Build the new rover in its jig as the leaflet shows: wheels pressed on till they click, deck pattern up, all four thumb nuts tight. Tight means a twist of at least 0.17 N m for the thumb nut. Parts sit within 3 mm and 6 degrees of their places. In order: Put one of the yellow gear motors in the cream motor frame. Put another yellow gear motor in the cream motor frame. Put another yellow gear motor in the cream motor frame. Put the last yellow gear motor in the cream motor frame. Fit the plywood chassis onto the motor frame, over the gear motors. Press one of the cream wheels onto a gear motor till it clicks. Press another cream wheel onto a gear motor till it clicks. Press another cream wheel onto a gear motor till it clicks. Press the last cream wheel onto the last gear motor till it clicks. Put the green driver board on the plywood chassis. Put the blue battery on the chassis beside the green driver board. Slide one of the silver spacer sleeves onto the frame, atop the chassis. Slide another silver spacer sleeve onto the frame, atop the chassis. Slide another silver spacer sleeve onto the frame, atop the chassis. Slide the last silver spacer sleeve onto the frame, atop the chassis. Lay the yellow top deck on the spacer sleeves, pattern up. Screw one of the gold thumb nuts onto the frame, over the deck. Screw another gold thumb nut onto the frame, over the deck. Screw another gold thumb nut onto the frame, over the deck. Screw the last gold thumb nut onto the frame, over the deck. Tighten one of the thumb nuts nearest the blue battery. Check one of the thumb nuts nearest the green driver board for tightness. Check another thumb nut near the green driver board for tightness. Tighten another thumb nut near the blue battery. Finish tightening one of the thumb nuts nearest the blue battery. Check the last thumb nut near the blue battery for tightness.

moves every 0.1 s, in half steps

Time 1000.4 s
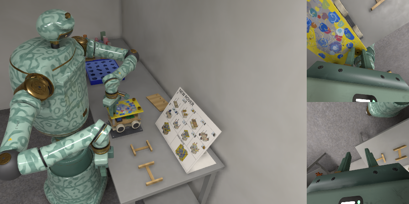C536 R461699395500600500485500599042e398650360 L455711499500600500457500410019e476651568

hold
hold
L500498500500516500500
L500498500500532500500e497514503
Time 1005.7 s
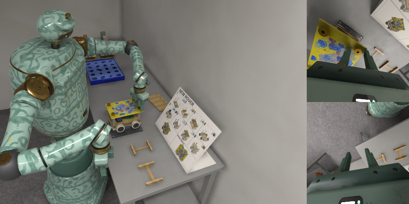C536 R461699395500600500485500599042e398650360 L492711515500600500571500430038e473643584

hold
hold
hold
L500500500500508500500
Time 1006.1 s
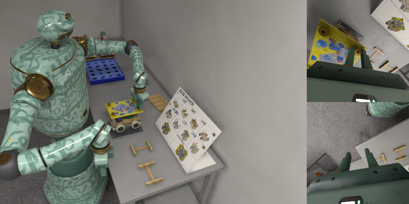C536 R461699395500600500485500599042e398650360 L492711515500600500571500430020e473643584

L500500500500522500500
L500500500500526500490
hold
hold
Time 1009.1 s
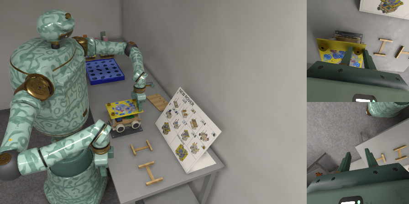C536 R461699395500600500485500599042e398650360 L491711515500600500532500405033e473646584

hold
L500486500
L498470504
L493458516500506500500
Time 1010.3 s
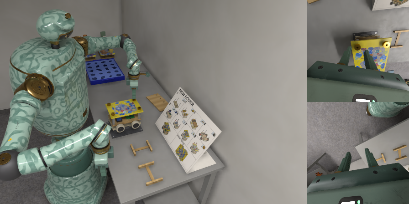C536 R461699395500600500485500599042e398650360 L482703537500600500509500400038e461642606

L498500504
hold
hold
hold
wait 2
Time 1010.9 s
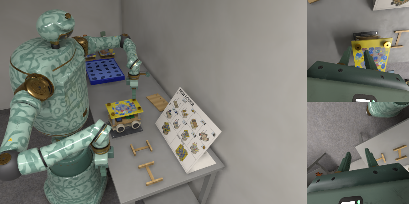C536 R461699395500600500485500599042e398650360 L482703537500600500510500400038e460642606

L498504499
L498508499
L498516499
L500522500
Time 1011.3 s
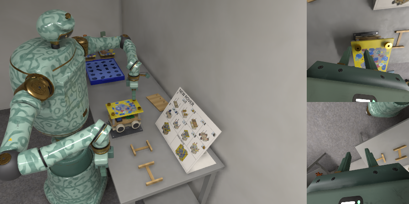C536 R461699395500600500485500599042e398650360 L482705537500600500510500400038e460643606

L500526500500502500500
L498524499
L498518499
L498512499
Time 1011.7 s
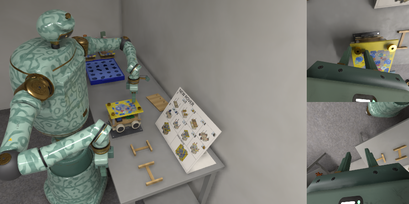C536 R461699395500600500485500599042e398650360 L482711537500600500509500400038e460646605

hold
L500500500
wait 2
L500500500500500500474
hold
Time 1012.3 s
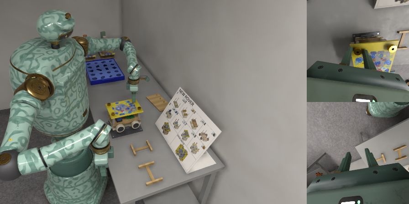C536 R461699395500600500485500599042e398650360 L482711537500600500509500400020e460646605

hold
hold
L498498499500508500500
L498498499500522500500
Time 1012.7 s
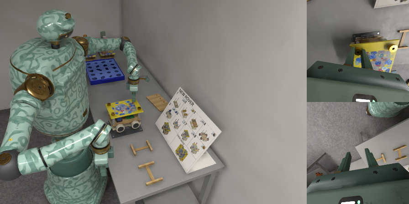C536 R461699395500600500485500599042e399650360 L482711537500600500505500400020e460646605

L498498499500526500490
hold
hold
L498498499500504500500
hold
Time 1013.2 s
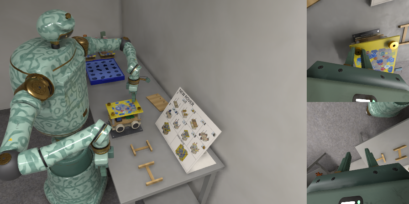C536 R461699395500600500485500599042e398650360 L482711537500600500496500400019e460647605

hold
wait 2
L498498499498494499500
L498498499498486499500
L498498499500486500500
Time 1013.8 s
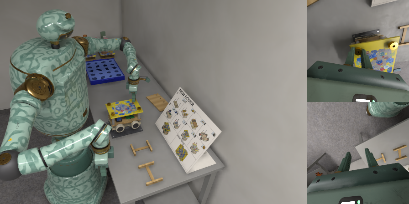C536 R461699395500600500485500599042e398650360 L482711537500600500500500400020e460647606

hold
L500498500
hold
hold
L500498500500510500500
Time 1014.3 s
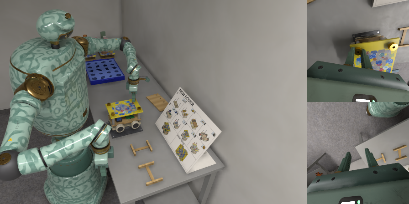C536 R461699395500600500485500599042e398650360 L482711537500600500502500400019e460647605

L500498500500522500500
hold
L498498499500508500500
hold
hold
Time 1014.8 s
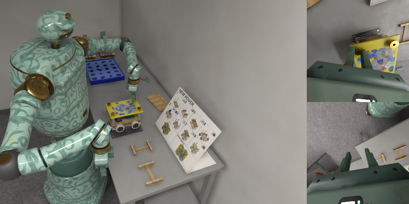C536 R461699395500600500485500599042e398650360 L482711537500600500494500400019e460647605

L500498500500504500514
hold
hold
hold
hold
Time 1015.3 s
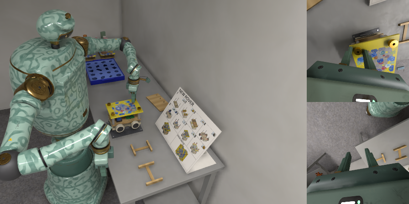C536 R461699395500600500485500599042e398650360 L482711537500600500492500400033e460647605

hold
L496492498
L496482494
L494470480500502500500
L488464464
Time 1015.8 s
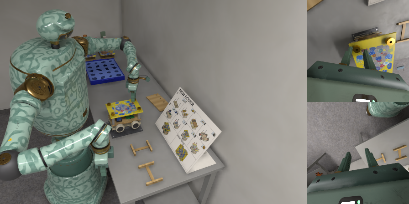C536 R461699395500600500485500599042e398650360 L481707535500600500492500400033e462645604

L480466447500504500500
L476472436500506500500
L479488440
L484504453500504500500
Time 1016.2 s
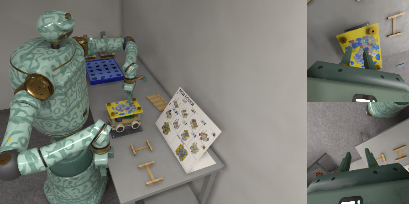C536 R461699395500600500485500599042e399650360 L477702523500600500489500401033e468642595

L490512474
L496514489
hold
L498502499
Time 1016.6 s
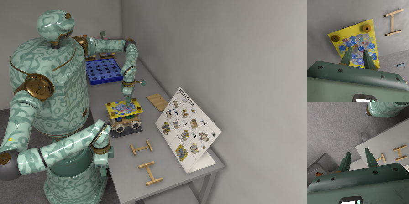C536 R461699395500600500485500599042e399650360 L476705519500600500487500401033e470644591

hold
hold
B499500500
B493504500
B482510501
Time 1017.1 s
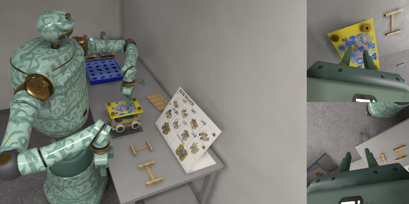C536 R460699395500600500485500599042e397650361 L475705519500600500487500401033e469644592

B471517501
L493498506498500499500 B463522501
B458524501
B459523501
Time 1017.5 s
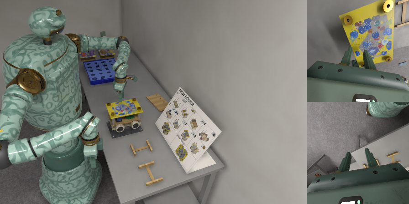C536 R446699406500600500485500599042e384650371 L461705531500600500488500401033e455644602

B464521501
B474515501
L503500499 B486508500
hold
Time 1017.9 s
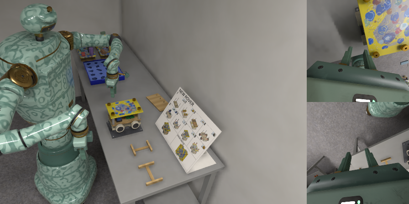C536 R436698414500600500485500599042e374650378 L450705539500600499488500401033e444644610

hold
hold
hold
hold
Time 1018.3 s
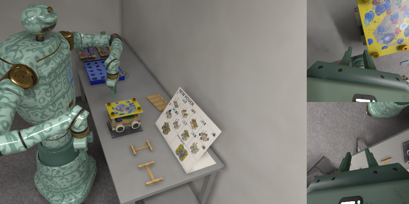C536 R436699414500600500485500599042e374650379 L451705538500600500488500401033e444644610

hold
L499492497500500500505
L496486494
L491484481500502500500
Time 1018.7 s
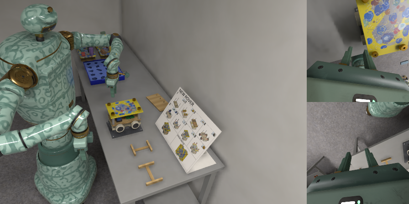C536 R436699414500600500485500599042e374650379 L451703538500600500488500401033e445643610

L488486464500504500500
L484492449500504500500
L482500439500504500500
L482506443500504500500
